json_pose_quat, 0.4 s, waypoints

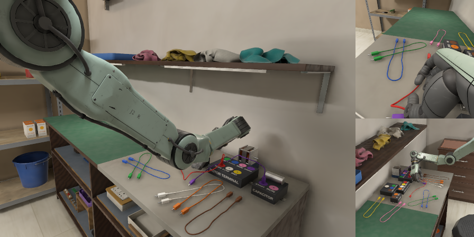R 642 -31 52, -44 25 -86, 47 88 2, 10, tips 22 36 129, 23 78 131, 8 52 90, -13 48 80. Base. Camera -123 -340 468, 87 42 -25, 45 -89 3
{"arm": {"position": [0.642, -0.031, 0.052], "rotation": [0.250, -0.234, -0.937, -0.072], "gripper": 0.010, "thumb": [0.022, 0.036, 0.129], "index": [0.023, 0.078, 0.131], "middle": [0.008, 0.052, 0.090], "ring": [-0.013, 0.048, 0.080]}, "base": [0.000, 0.000, 0.000]}

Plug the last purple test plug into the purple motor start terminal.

{"arm": {"position": [0.645, -0.012, 0.035], "rotation": [0.262, -0.205, -0.942, -0.054], "index": [0.023, 0.078, 0.130], "ring": [-0.013, 0.048, 0.079]}}
